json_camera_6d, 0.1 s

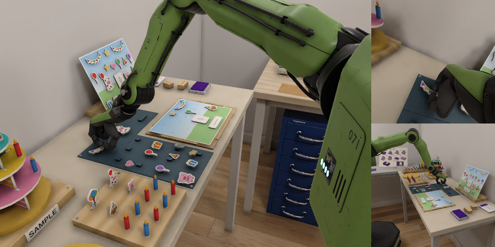R -238 71 900, -10 91 39, -85 -29 44, 1, tips 18 34 106, 19 56 108, 7 44 71, -10 40 62. Base. Camera 522, -1 -86 -51
{"arm": {"position": [-0.238, 0.071, 0.900], "rotation": [-0.518, 0.290, -0.805, -0.850, -0.286, 0.443], "gripper": 0.001, "thumb": [0.018, 0.034, 0.106], "index": [0.019, 0.056, 0.108], "middle": [0.007, 0.044, 0.071], "ring": [-0.010, 0.040, 0.062]}, "base": [0.000, 0.000, 0.000]}

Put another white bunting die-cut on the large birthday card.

{"arm": {"position": [-0.239, 0.071, 0.900], "rotation": [-0.516, 0.289, -0.806, -0.850, -0.286, 0.442], "gripper": 0.000, "thumb": [0.019, 0.039, 0.104], "index": [0.020, 0.052, 0.107], "middle": [0.007, 0.044, 0.069], "ring": [-0.010, 0.040, 0.060]}, "base": [0.000, 0.000, 0.000]}
